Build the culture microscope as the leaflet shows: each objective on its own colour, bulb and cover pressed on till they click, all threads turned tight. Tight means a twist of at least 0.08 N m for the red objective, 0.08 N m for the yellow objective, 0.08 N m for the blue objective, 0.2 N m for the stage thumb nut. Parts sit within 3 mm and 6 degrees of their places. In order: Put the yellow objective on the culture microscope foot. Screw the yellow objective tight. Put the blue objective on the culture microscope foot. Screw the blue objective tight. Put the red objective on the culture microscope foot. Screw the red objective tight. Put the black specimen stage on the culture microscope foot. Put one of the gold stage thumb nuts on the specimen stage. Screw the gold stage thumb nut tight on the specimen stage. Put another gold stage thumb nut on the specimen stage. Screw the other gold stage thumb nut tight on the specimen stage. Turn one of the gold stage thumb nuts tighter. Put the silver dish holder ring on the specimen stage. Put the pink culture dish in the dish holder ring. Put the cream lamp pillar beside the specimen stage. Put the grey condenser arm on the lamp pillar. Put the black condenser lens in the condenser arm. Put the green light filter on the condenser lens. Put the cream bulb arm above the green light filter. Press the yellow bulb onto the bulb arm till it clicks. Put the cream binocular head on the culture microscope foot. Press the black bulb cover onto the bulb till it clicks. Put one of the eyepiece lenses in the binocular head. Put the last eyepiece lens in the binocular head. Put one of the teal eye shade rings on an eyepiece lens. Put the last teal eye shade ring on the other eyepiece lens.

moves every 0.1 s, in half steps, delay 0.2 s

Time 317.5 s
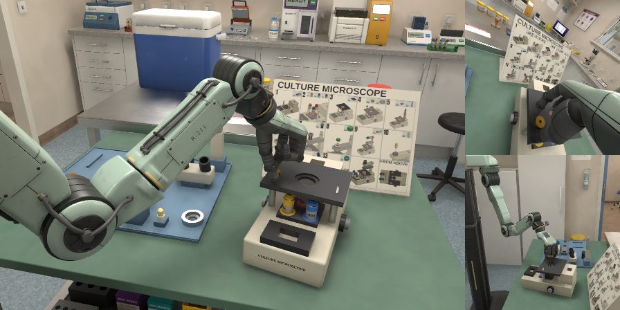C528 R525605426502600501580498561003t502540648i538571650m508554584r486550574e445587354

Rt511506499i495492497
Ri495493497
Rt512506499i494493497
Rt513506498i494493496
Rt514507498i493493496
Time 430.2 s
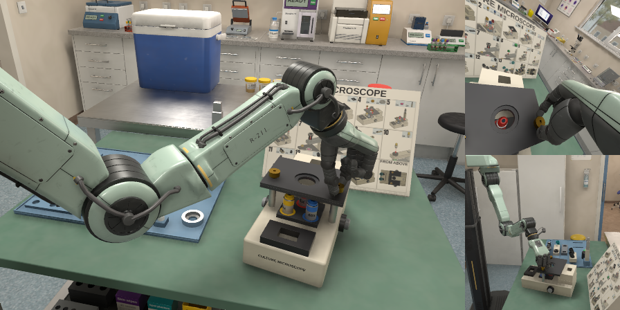C528 R558605412501600501589498546007t512538649i527573650m508554584r486550575e462579354

Rt504499500i498501500
Rt502497500i499504500
Rt500496500i501504500
Rt495498500i505502500
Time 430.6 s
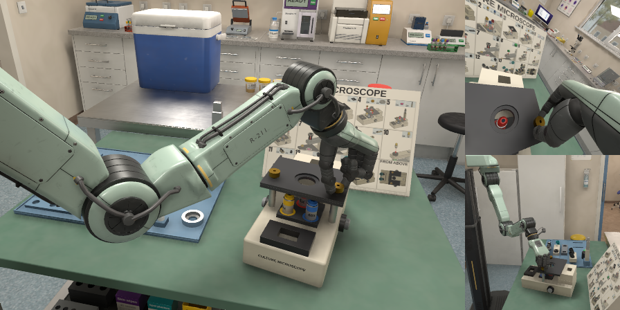C528 R558605412501600501589498546011t519535649i522576650m508554584r486550575e462579354

Rt489502500i510498500
Rt485507500i513494500
Rt487509500i511492500
Rt496509499i505492499
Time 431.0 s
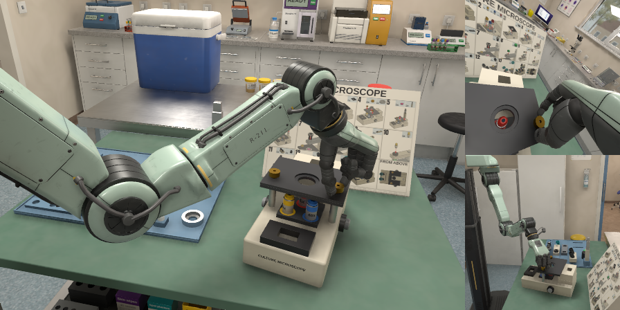C528 R558605412501600501589498545013t511534649i530577650m508554584r486550575e462579354

Rt505511499i498490498
Rt510512499i493488497
Rt512507500i494491497
hold
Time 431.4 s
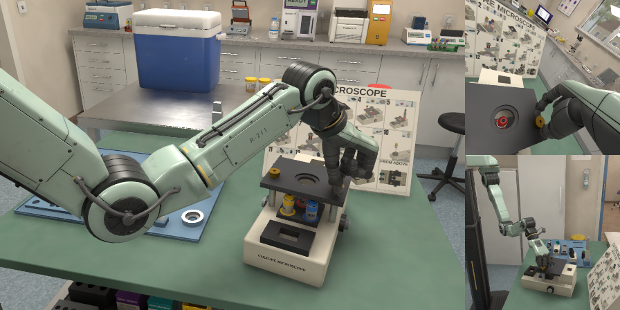C528 R558605412501600501589498545000t504544649i537568650m508554584r486550575e462579354

Ri496492497
hold
Rt510507499i496492497
hold
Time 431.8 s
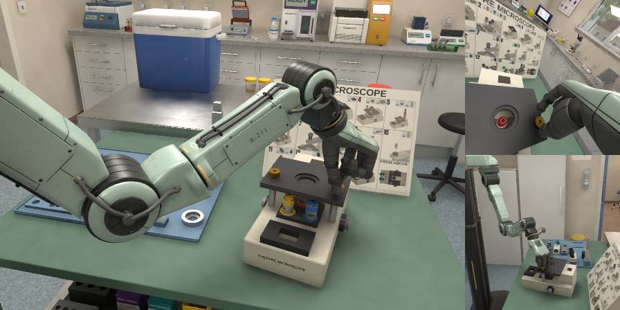C528 R558605412501600501589498545000t506543649i534568650m508554584r486550575e462578354

Rt511508499i496491497
Rt510508499
Ri496491497
Rt508511498i496489496
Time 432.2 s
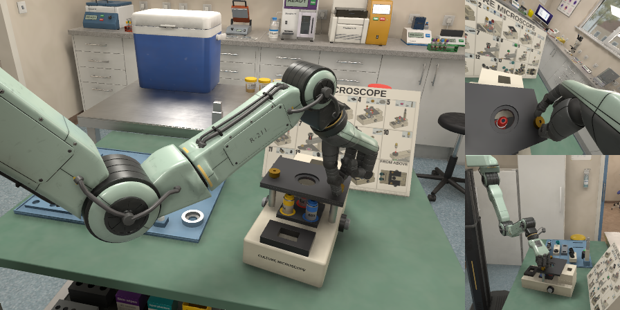C528 R558605412501600501589498546001t507541649i533569651m508554584r486550575e462578354

Rt504506499i498494497
Rt499500500i502501499
Rt497497500i503504500
Rt500495500i500505500
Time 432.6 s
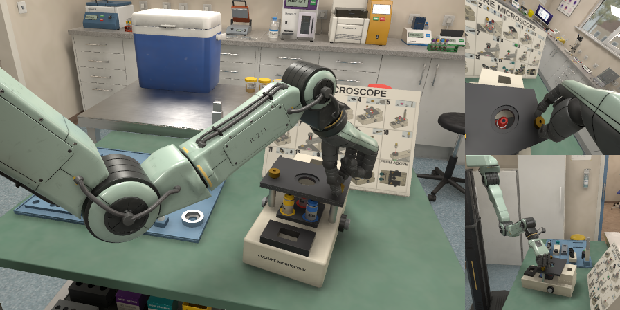C528 R558605412501600501589498546002t506541649i533570650m508554584r486550575e462579354

Rt506494500i495506500
Rt511494500i490505500
Rt512495500i489504500
Rt499501500i501500500
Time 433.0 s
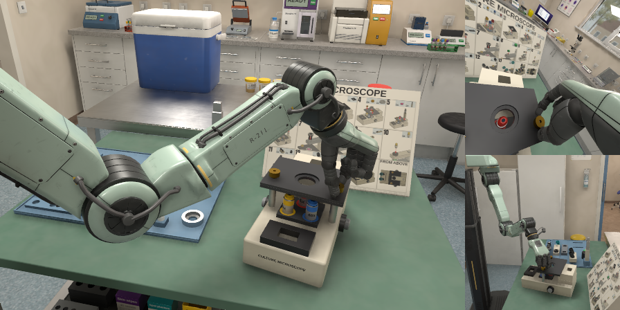C528 R558605412501600501589498545011t509535649i531577650m508554584r486550575e462579354

Rt502500500i497501500m500499504r500499502
Rt504499500i496501500m499499505r500498504
Rt506505500i494500500m499499505
Rt503507500i498496500
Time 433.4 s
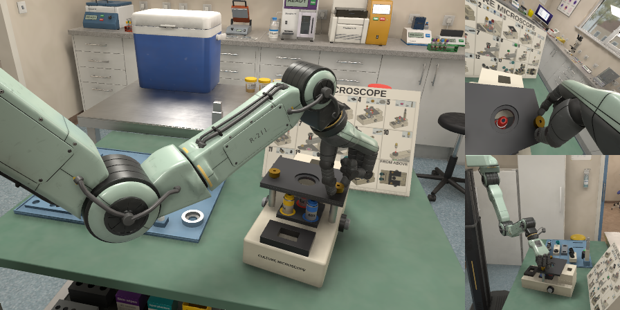C528 R558605412501600501589498545014t515534649i524579650m508553586r486549577e462579354

Rt501504500i500494500r500500501
Rt500501499i500494500
Rt500507498i500496499
Rt501512497i501493497m500500498r500500498
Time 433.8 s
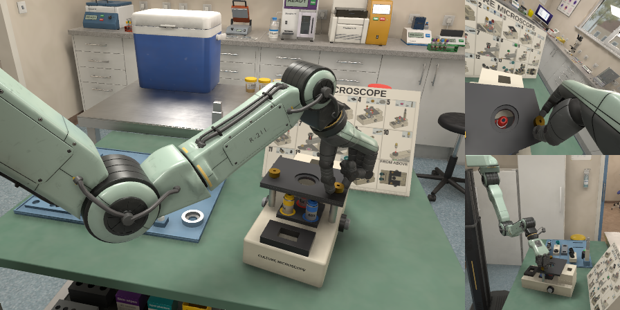C528 R557605412501600501589498545010t519535650i521577651m507553589r486548580e462579354

Rt502516496i502489496m501500496r500500496
Rt502516496
Rm500500496r500500496
Rm500500496r500500497
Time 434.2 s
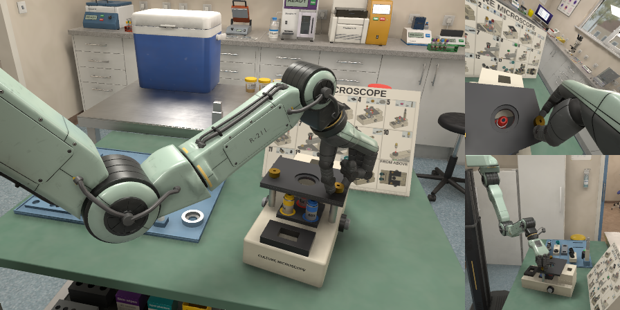C528 R557605412501600501589498545009t519537649i521576650m508553587r486548577e462579354

Rm500500496r500500497
Rm500500496r500501497
hold
Rm500500496r500501497
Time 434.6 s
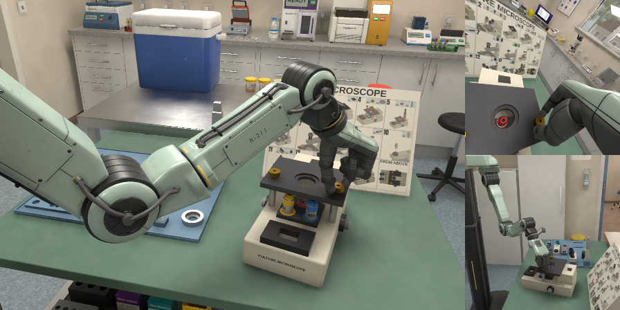C528 R557605412501600501589498545009t519537649i521576650m508553582r486548573e462579354

hold
Rm500501497r500501497
hold
hold
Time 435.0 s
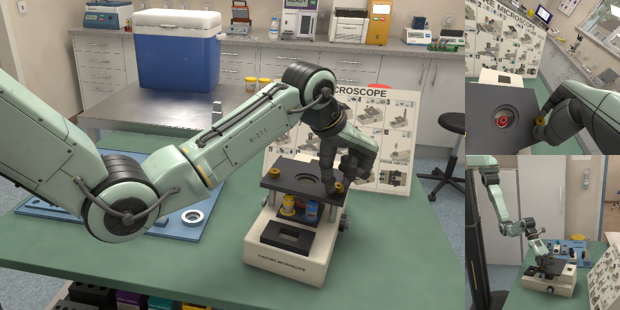C528 R557605412501600501589498545009t519537649i521576650m508553577r486550569e462579354

Rm500500499r500501499
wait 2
Rt501509498i501491498m500500501r500499501
Rt500498500i500502500m500500503r500499502
Rt499495500i501505500m500500504r500499503
Rt495497500i506503500r500500503
Rt488502500i511499500m500500503r500500503
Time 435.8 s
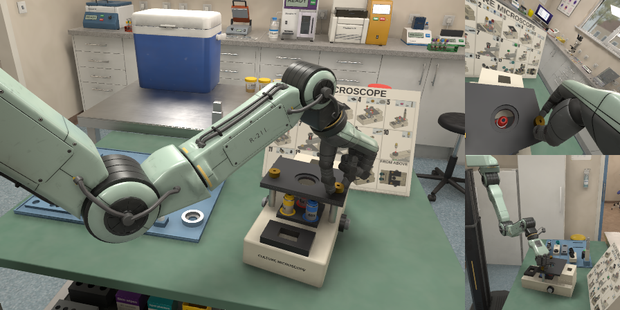C528 R557605412501600501589498545011t519536649i521576650m508554577r486550568e462579354

Rt484507500i514494500
Rt487509500i512492500m500500502r500499502
Rt496509499i504491499
Rt506511499i497489498m500500501
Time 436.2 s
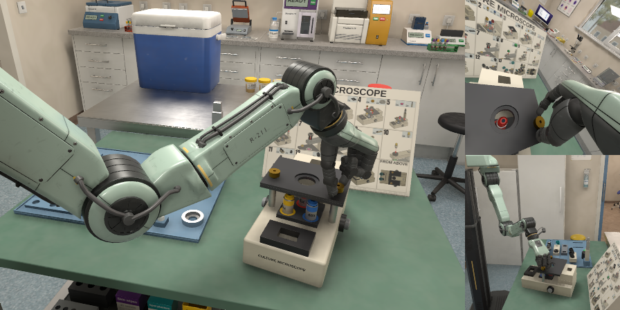C528 R558605412501600501589498545011t507535650i533577650m508554581r486550572e462578354

Rt511512499i493488497m500500501r500500501
Rt511507500i494492498m500500501
Rt511507500m500500501
Rt512507500i495493497r500500501
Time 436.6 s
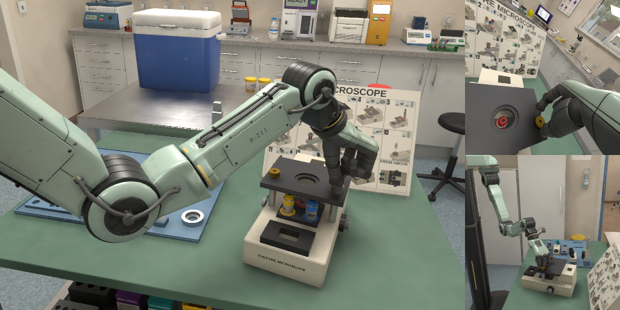C528 R558605412501600501589498545000t504544649i536568650m508554582r486549573e462579354

Rt512507498i494492496
Rt513508498i494492496m500500501
Rt513509497i494491496
Rt512510497i494491496
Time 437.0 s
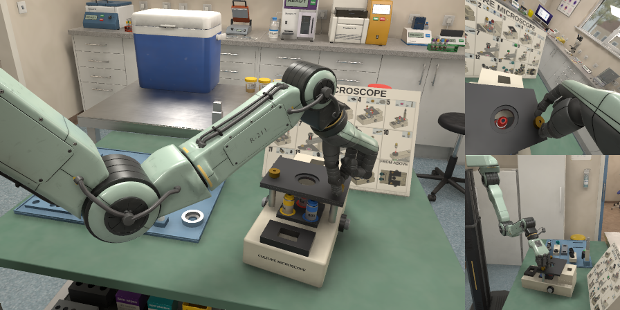C528 R558605412501600501589498546002t507541650i532571650m508554583r486549574e462578354

Rt512511496i495490496
Rt510512496i496489496
Rt503499500i497501500
Rt501497500i499504500
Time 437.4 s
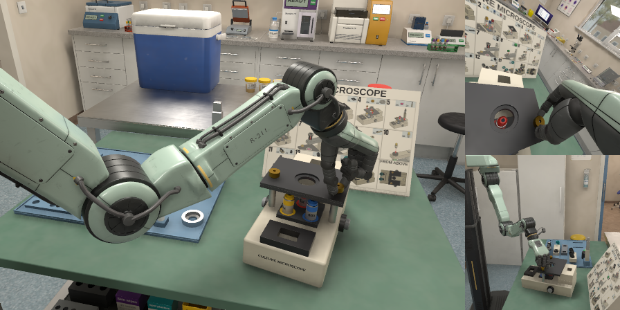C528 R558605412501600501589498546008t516537649i524575650m508554584r486549575e462579354

Rt501496500i500506500
Rt498497500i504504500
Rt491500500i509500500
Rt486505500i514495500
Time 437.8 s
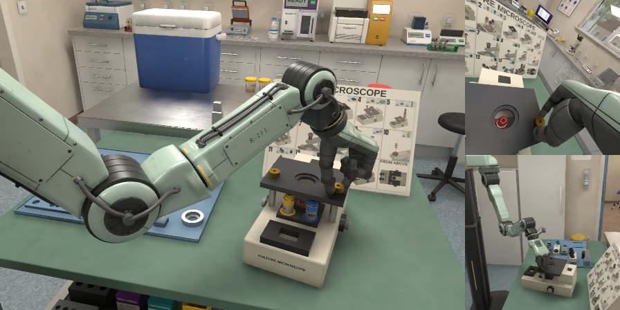C528 R557605412501600501589498546013t518534649i521578650m508554584r486549575e462579354

Rt485509500i513492500
Rt492509500i507492500
Rt502510500i499490499
Rt509512499i494488497
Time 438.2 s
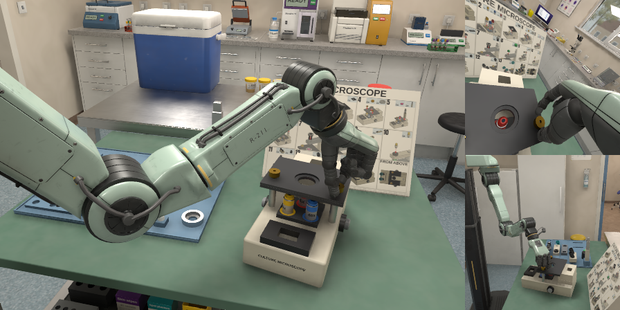C528 R558605412501600501589498546009t504537649i536575650m508554584r486549575e462579354

Rt511512499i494488497
Rt511507500i496493498
Rt511506499i495494497
Rt511506499i494494497
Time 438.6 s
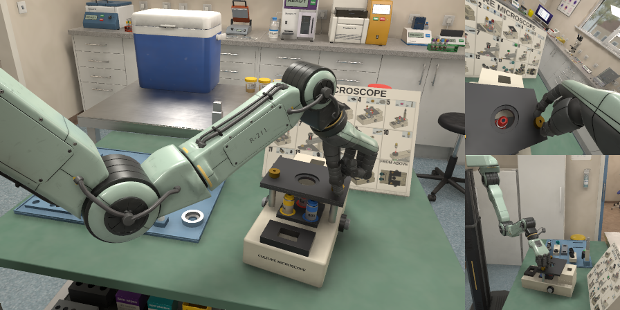C528 R558605412501600501589498545000t504545649i535567650m508554584r486549575e462579354

Rt512507498i494493497
Rt513508498i494493497
Rt514509497i494493496
Rt514510497i494492496
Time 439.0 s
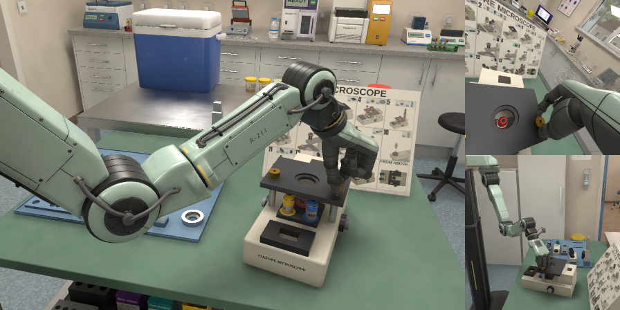C528 R558605412501600501589498546001t507542649i531570650m508554584r486549575e462579354

Rt514511497i495491497
hold
Rt508497500i498504500
Rt506494500i499506500
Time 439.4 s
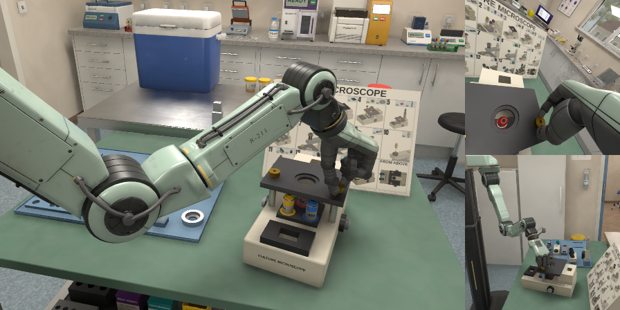C528 R558605412501600501589498546007t511538649i523574650m508554584r486549575e462579354

Rt503495500i501505500
Rt495499500i507502500
Rt488504500i512497500
Rt485508500i514493500
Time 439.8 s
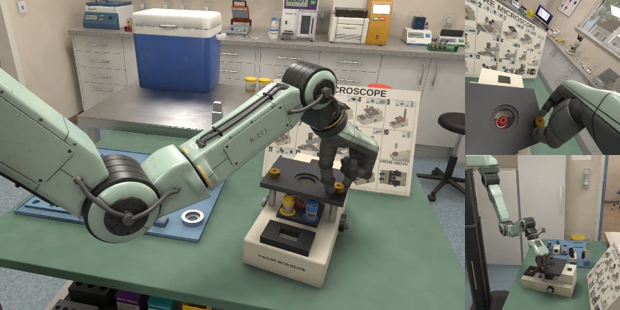C528 R558605412501600501589498546015t518533649i522579650m508554584r486549575e462579354

Rt489509500i509491500
Rt498510500i502491499
Rt507511500i496489498
Rt511512499i494488497
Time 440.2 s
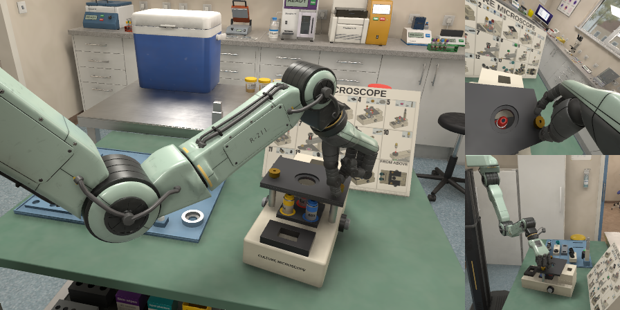C528 R558605412501600501589498545006t502539649i537573650m508554584r486549575e462579354

Rt511507500i495492498
Rt511507499i495493497
Rt512506499i495493497
Rt513507498i494493496
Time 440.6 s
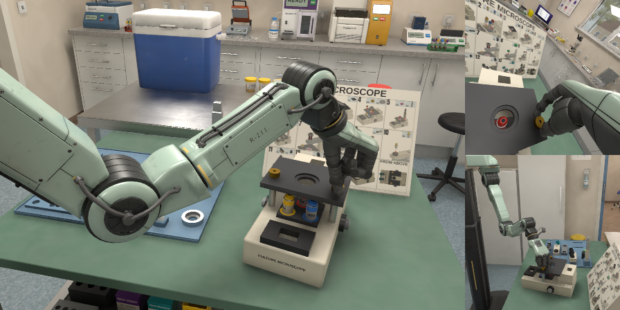C528 R558605412501600501589498546000t504544649i535568650m508554584r486549575e462579354

Rt514507498i493493496
Rt515507498i493492496
Rt515507498i494491497
Rt515508498i495491497
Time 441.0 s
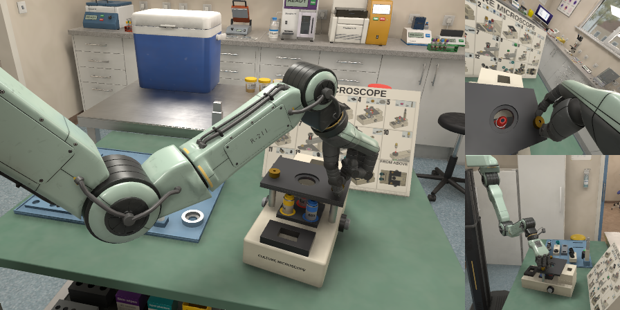C528 R558605412501600501589498546001t506543648i530572650m508554584r486549575e462579354

Rt516509498
Rt512507499i499491497
Rt509499500i500498499
Rt507492501i500506500
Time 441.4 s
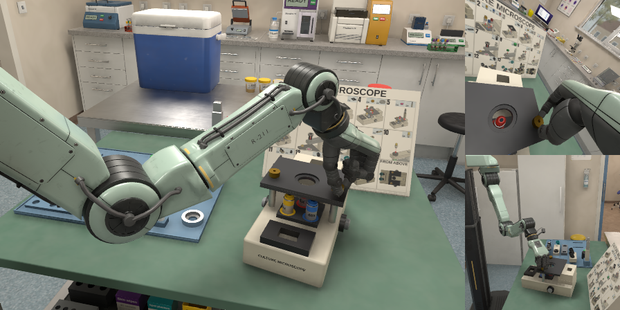C528 R559605411502600501589498545003t511542648i522573650m508554584r486549575e462579353

Rt507491501i500507500
hold
hold
hold
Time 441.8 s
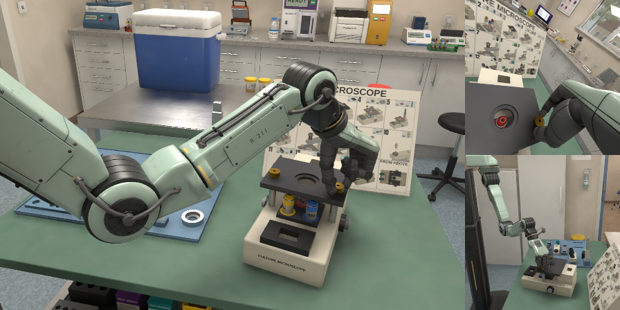C528 R557605412501600501589498546013t518534649i521578650m508554584r486549575e462579354

hold
Rm500500501
Ri499500500m500499505r500499504
Rr500499505
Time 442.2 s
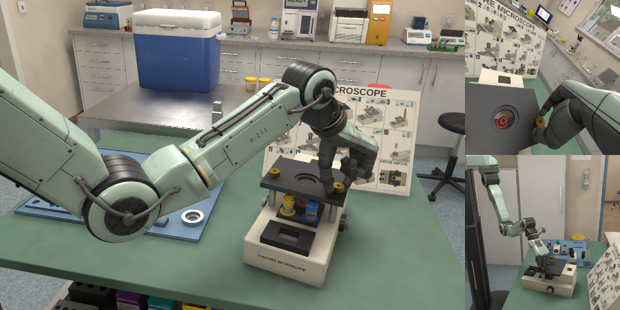C528 R558605412501600501589498546016t519532649i521581650m508554584r486549575e462579354

Rt501502500
Rt501505500i500497500
Rt500505500
Rt500499500i500497500
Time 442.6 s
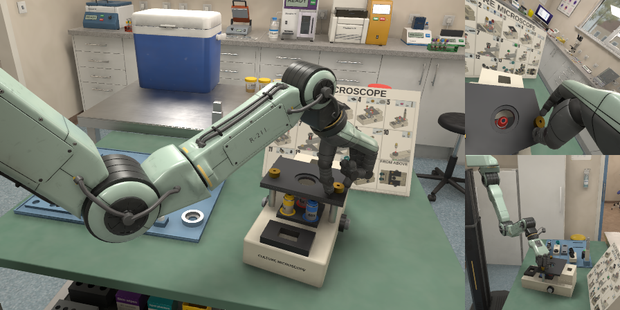C528 R558605412501600501589498545015t519532649i521581650m508553589r486548579e462579354

Rt500499500i500497501
Ri500496501
Ri500495500
Rt500504499i500496499
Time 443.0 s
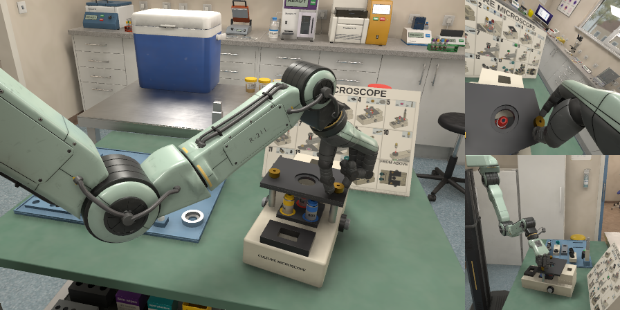C528 R557605412501600501589498545013t519534649i521578650m508553589r486548579e462579354

Rt501509498i501493497m500500498r500500498
Rt501513497i502489496m500500496r500500496
hold
Ri502489497m500500496r500500496
Rm500500496r500500497
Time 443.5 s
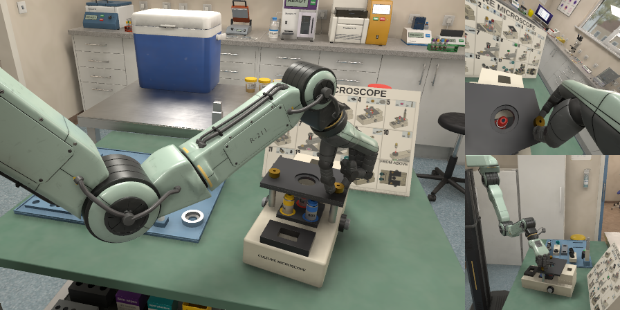C528 R558605412501600501589498545010t519535649i521575650m508553586r486548576e462579354

Rm500500496r500500497
Rm500500496r500501497
hold
Rm500500497r500501497
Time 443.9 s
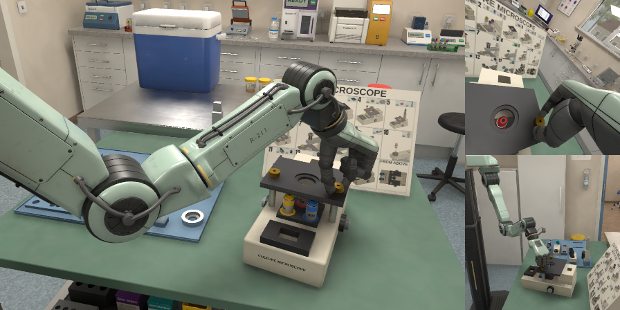C528 R558605412501600501589498545010t519536649i521575650m508553581r486549572e462579354

Rm500500497r500501497
hold
Rm500501498r500502498
hold
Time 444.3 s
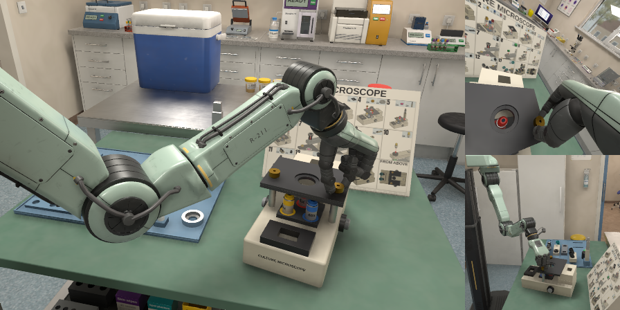C528 R558605412501600501589498545010t519536649i521575650m509553577r486550569e462579354

hold
Rt501506498i501494498m500499502r500499502
Rt500496500i500504500m500499503r500498503
Rt498495500i502504500m500499504r500499503
Rt492498500i507502500m500500503r500499503
Rt486503500i513497500m500500503
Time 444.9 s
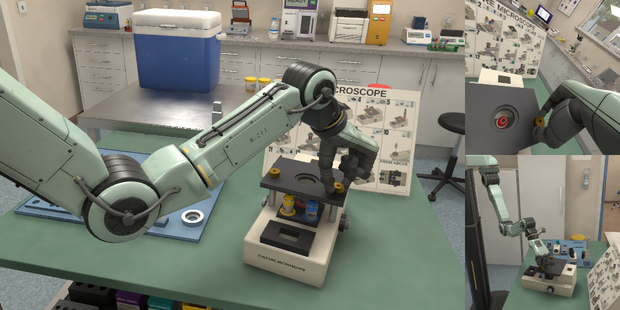C528 R558605412501600501589498545013t519533648i521578650m509553578r486550570e462579354

Rt484508500i514493500r500500502
Rt490509500i510492500m500500502r500500502
Rt499510500i502491499
Rt507511500i495489498m500500501
